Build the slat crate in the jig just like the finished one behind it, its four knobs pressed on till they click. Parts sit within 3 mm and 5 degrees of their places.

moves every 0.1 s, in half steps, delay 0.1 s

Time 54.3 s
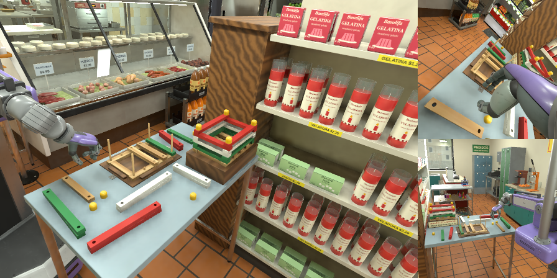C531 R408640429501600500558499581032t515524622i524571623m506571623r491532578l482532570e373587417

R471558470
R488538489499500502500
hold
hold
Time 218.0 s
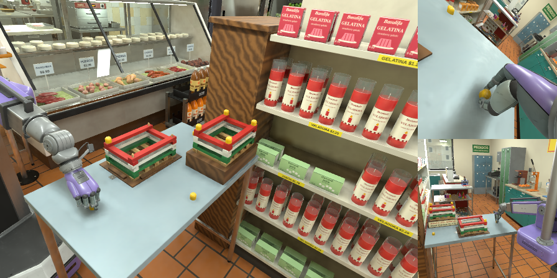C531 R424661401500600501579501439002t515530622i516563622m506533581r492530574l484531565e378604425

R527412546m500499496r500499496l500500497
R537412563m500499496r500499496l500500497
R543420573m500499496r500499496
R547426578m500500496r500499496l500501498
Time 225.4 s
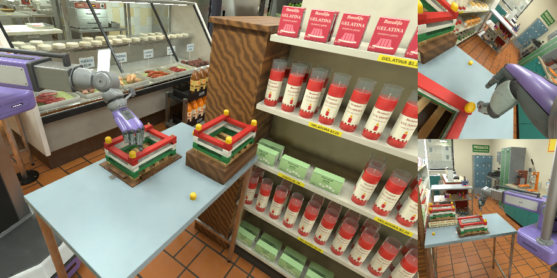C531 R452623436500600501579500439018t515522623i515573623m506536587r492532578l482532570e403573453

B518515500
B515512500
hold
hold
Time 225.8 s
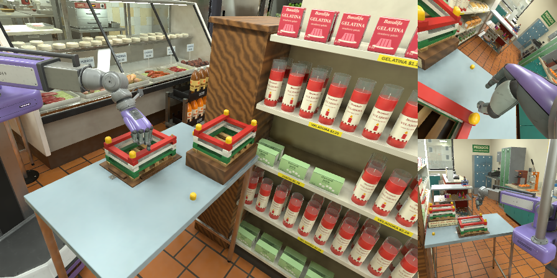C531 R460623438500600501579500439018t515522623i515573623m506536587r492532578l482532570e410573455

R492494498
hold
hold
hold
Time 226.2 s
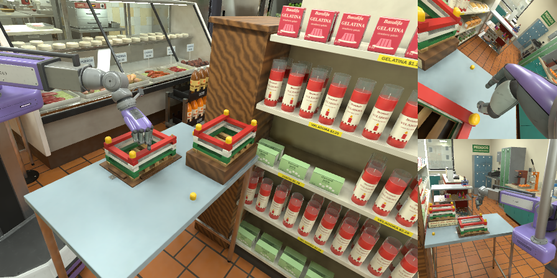C531 R460623438500600501579500439018t515522623i515573623m506536587r492532578l482532570e410573456

hold
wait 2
R519510490
R543526481500496500500
R572542472500492500500
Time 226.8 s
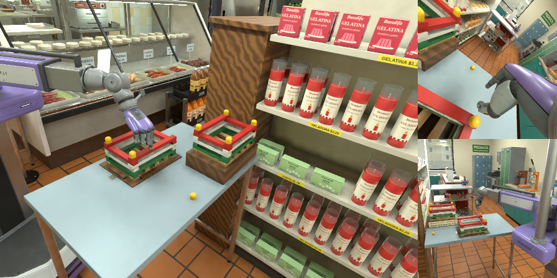C531 R462624437500600501579500439018t515522623i515573623m506536587r492532578l482532570e411574455

R585548466500486500500
R593554463500484500500
R595554463499482497500
R595556463499482497500
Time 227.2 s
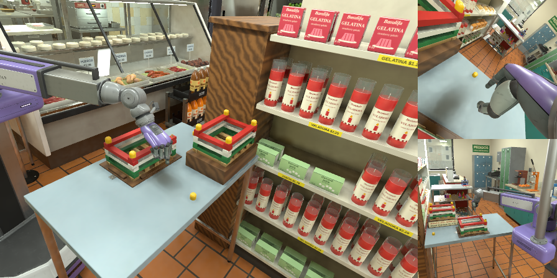C531 R478634431499600501584501446018t515522623i515573623m506536587r492532578l482532570e426581448

R594554462499482497500
R593554463500484500500
R586550467500484500500
R573542470499486497500
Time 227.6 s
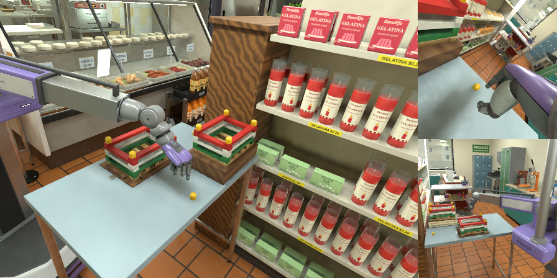C531 R497645424499600500590501456018t515522623i515573623m506536587r492532578l482532570e444590440

R555532476499490497500
R530516487499494497500
hold
R498498499
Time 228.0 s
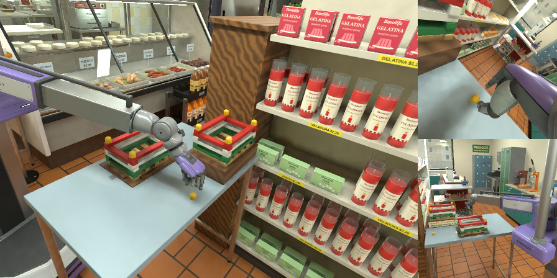C531 R507651421500600500592500462018t515522623i515573623m506536587r492532578l482532570e455597434

hold
hold
R498500499
R498518499
R497536498
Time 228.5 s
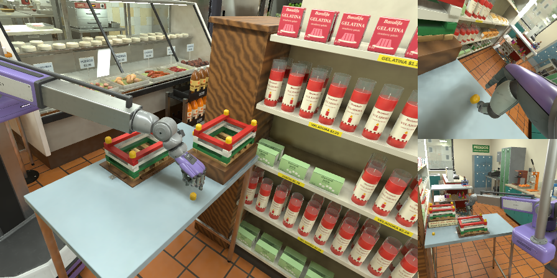C531 R506651421500600500592500462018t515522623i515573623m506536587r492532578l482532570e455597434

R497546498
R497544498
R497538498
R497530498
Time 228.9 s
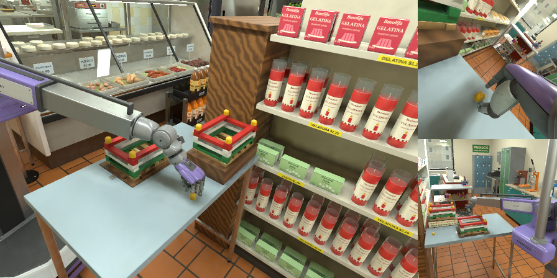C531 R506658420500600500592500462018t515522623i515573623m506536587r492532578l482532570e455604434

R498514499
hold
hold
hold
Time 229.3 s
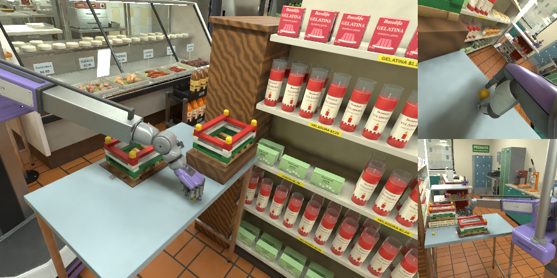C531 R506663420500600500592500462018t515522623i515573623m506536587r492532578l482532570e455608434

hold
Rt500502500i500498500
Rt500505499i500491499
Rt501506499i501490499
Rt501506499
Rt500504500i500498500
Rt500499500i500503500
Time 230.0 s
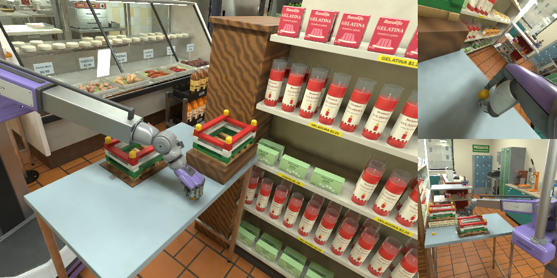C531 R506663420500600500592500462008t515527622i516564622m506536587r492532578l482532570e455608434

Rt500504499i500497500m500499499r500499498
Rt501511497i501489498m500498496r500499496l501499497
Rt501515496i502486497m500498496l502499496
R498482499i502487497m500498496r500499496
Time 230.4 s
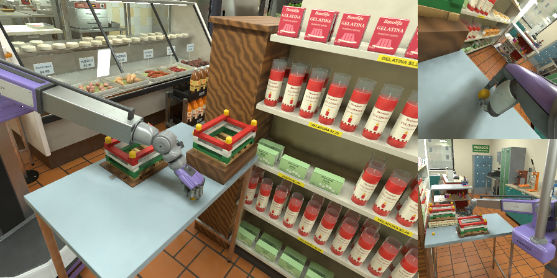C531 R506663420500600500592500462005t515529621i515564622m506535585r492531577l482532569e455608434

R498456499t501516495i502485496m500498496r500499496l502499496
R492426509m500499496r500499496l501499496
R486404524m500499496r500499496l501499496
R477400544m500499496r500499496l501500497
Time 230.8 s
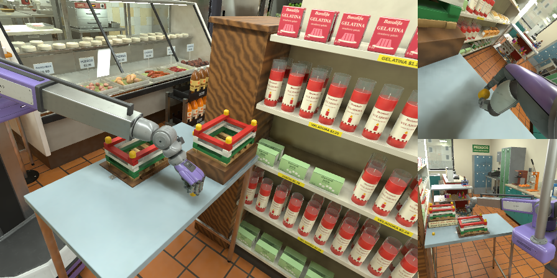C531 R506656421500600500592500462003t515530622i516563622m507533580r492530573l484530563e454602434

R472404560t502516495m500499496r500499496l501500497
R467414573m500499496r500499496
R462422582502500501500m500499496r500499496l500500498
R459428587
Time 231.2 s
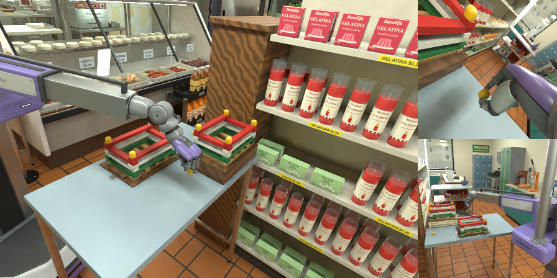C531 R502638432500600500592499462002t515530622i516563622m507532575r492529568l484530559e449586444

R457434591502498501500m500500497r500500496l500501499
R456438592500492500500
R456438592500486500500
R455440594502484501500
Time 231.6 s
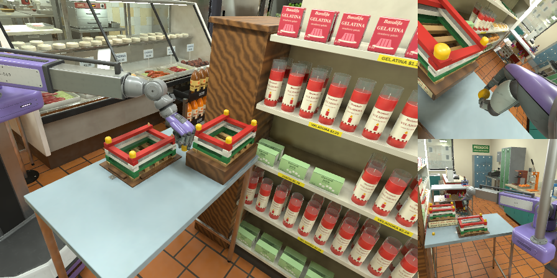C531 R494626449500600500593500463002t515530622i516563622m507532571r492528565l483531557e441575458

R455444594502482501500m500500498r499501498
R454456596502482501500
R453470602502482501500
R457502591502482501500
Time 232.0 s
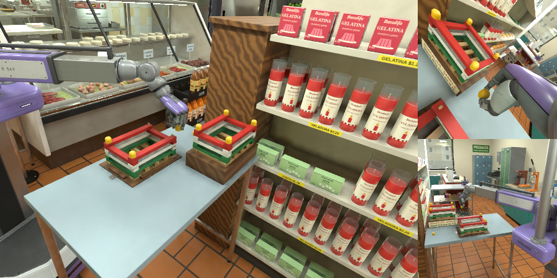C531 R486615467500600500596500474002t515530622i516563622m507532570r492529565l483531557e432567471

R466538571500484500500
R478558543500488500500
R488560521502490501500
R495548504
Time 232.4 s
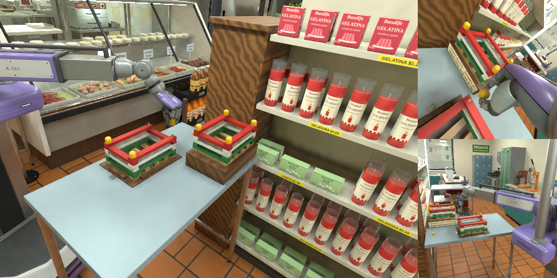C531 R479620482500600500599500484002t515530622i516563622m507532570r492529565l483531557e426571481

R498536499
R498520499
R498508499
hold
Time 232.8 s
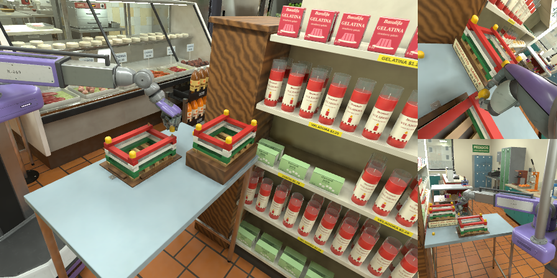C531 R479628483499600501599501486002t515530622i516563622m507532570r492529565l483531557e426577481

hold
R498498499
R498502499
R498508499498498499500
R498510499
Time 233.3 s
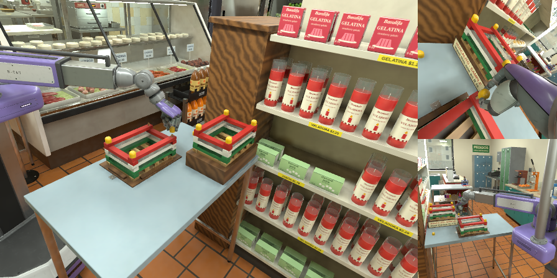C531 R479629483499600501599501486002t515530622i516563622m507532570r492529565l483531557e426578481

R498510499
R498508499
R497508498
R497508498
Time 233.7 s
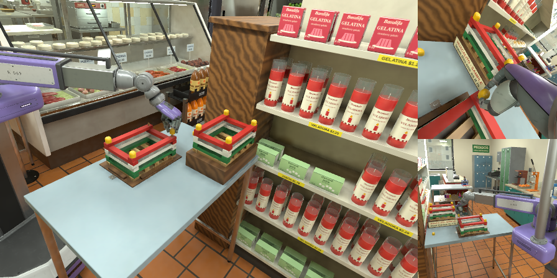C531 R479631483500600500599500487002t515530622i516563622m507532570r492529565l483531557e426580481

R497508498
R498508499
R498508499
R498506499
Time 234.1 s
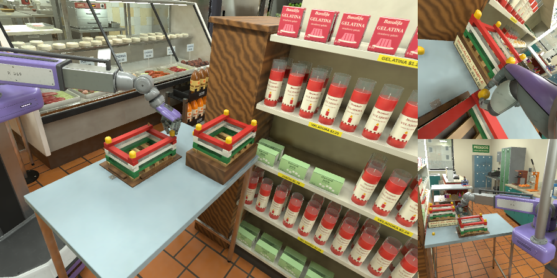C531 R479633482500600500599500487002t515530622i516563622m507532570r492529565l483531557e426582481

hold
Rt503516495i502486497r500500498
R498498499
hold
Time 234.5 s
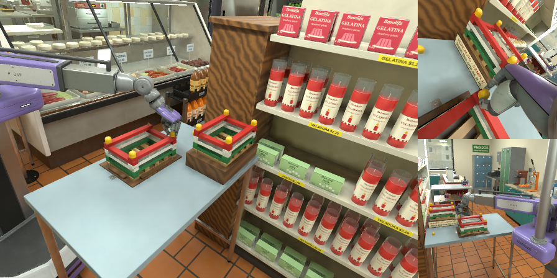C531 R479634482500600500599500487002t515530622i516563622m507532570r492529565l483531557e426583481

Rt502513496i502489498
R498498499t500505498i500496499r500500499l501500500
R498500499t499500500i500501500r499500500l500500501
Rr499500500l500500501
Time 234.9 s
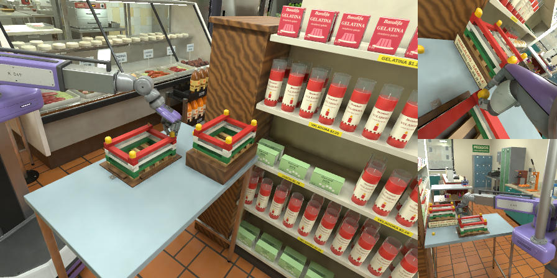C531 R479634482500600500599500487003t516529622i516563622m507532569r492529564l483531557e426583481

Rt500500499i500501500r500500499l500500501
Rt501500499i500501500r500500499l501500500
Rt501498499i500503500
Rt500494500i499508500m500500503r500500503l500500502
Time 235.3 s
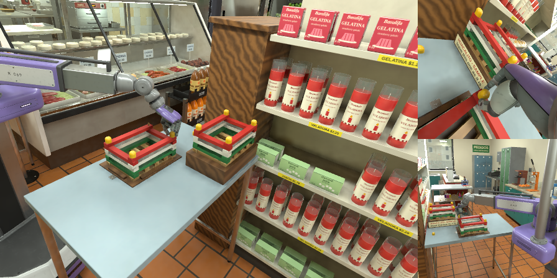C531 R479635483500600500599500487006t515527622i516564623m507532569r492529565l483531557e426583481

R498496499t500493500i499508500m500502511l500500509
R497484498t500496501m500501508r500502509l500500506
R498468499m500500507l500501509
R506458497501500498500t500501500m499502507r499502506
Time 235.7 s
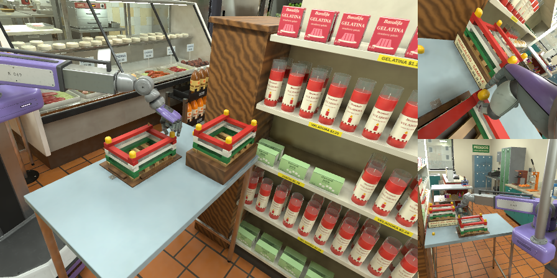C531 R479634483500600500599500487016t515521622i515572623m507533578r492529570l482530563e426582481

R516462496l500501505
R524476495m500503505r500501503
R527492497l500501502
R520506498m500501502r500500501l500501502
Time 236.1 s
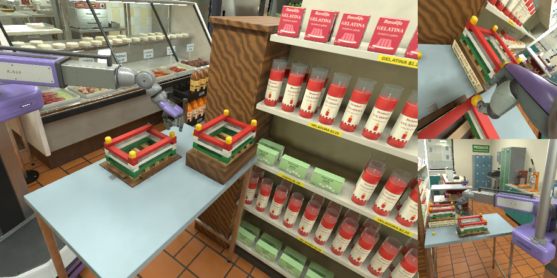C531 R482628482500600500599500487017t515522622i515573623m506535584r491531577l482531569e428577480

R511512497
R504512498
R499510497
R498510499
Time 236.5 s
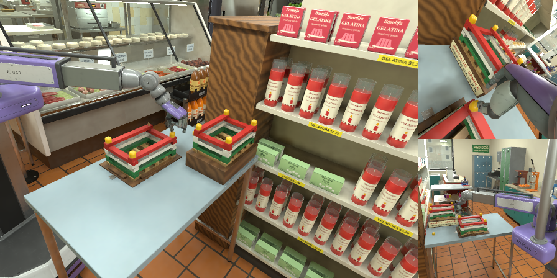C531 R485629482500600500599500487017t515522622i515573623m506536586r491532578l482532570e432579480

R498514499
R498518499t499500501
R498520499
hold
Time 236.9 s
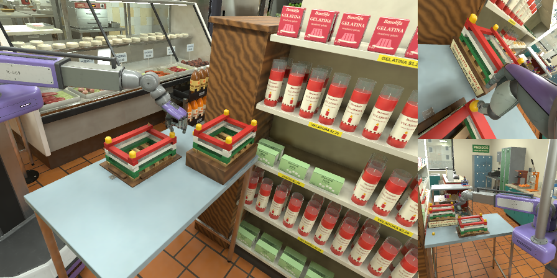C531 R485630482500600500599500487017t515522621i515573623m506536586r491531578l482532570e432579480

R501520498
hold
Rt499498502
hold
R501508498
R501480498t500498502
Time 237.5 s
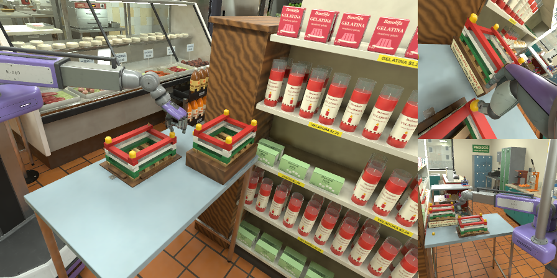C531 R485630482499600501599501487016t515523621i515573623m506536586r491531578l482532570e432579480

R502450508t500497502
R506418529t500499501
R514426556t500501499
R523466585
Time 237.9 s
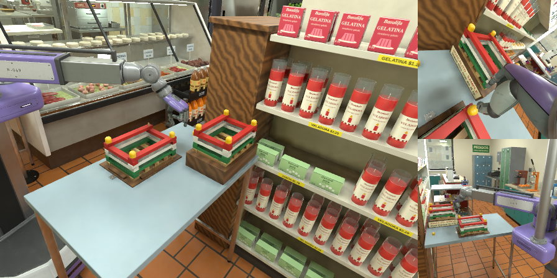C531 R486620485500600500599500487019t515521623i515573623m506536586r491531578l482532570e432573482

R529518602
R530550605
R528562599
R527568597
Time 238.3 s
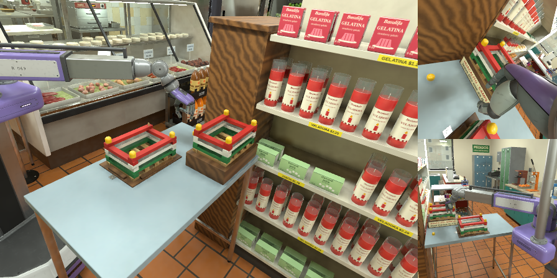C531 R492624504500600500599500487018t515522622i515573623m506536586r491531578l482532570e438572497

R527570597
R527572597
R527570594
R525568593
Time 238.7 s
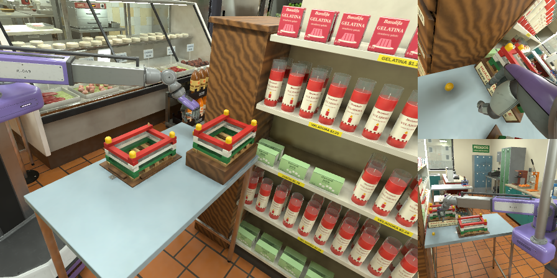C531 R497638522500600500599500487018t515522622i515573623m506536586r491531578l482532570e444584514

R524560583
R520548569
R512534546
R505516524
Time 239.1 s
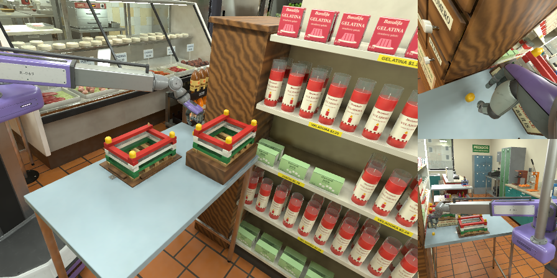C531 R502649538500600500599500487018t515522622i515573623m506536586r491531578l482532570e450595528

hold
hold
hold
R497516498500502500500
R495536497
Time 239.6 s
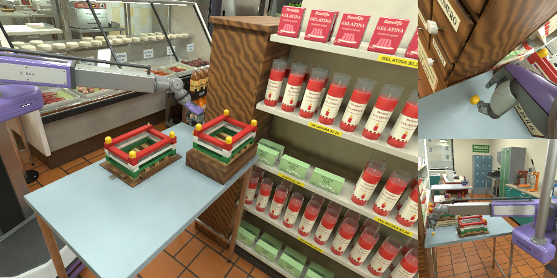C531 R503651540500600500599500487018t515522622i515573623m506536586r491531578l482532570e451597531

R495548497
R497544498
R497538498
R497530498
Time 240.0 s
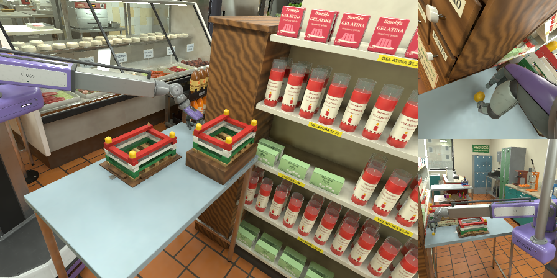C531 R502658539500600500599500486018t515522622i515573623m506536586r491531578l482532570e450604531

R497516498
hold
R498498499
hold
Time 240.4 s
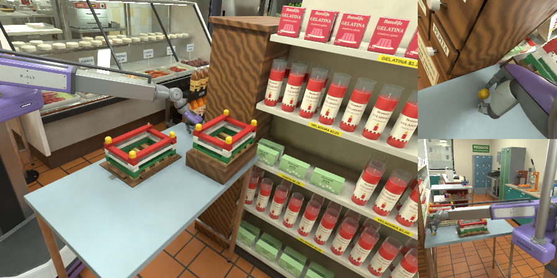C531 R502663539500600500599500486018t515522622i515573623m506536586r491531578l482532570e450608531

hold
Rt500503500i500498500
Rt500505500i500497500
hold
Rt500504500i500497500
Rt500504500i500497500
Rt500504500
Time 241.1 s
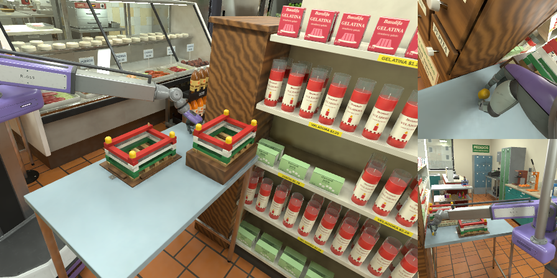C531 R502663539500600500599500486011t515527622i515570623m506536586r491531578l482532570e450608531

Rt500504500i500497500
Rt500504500i500497500
Rt500504500i501496500
Rt501504498i501496499r500500499
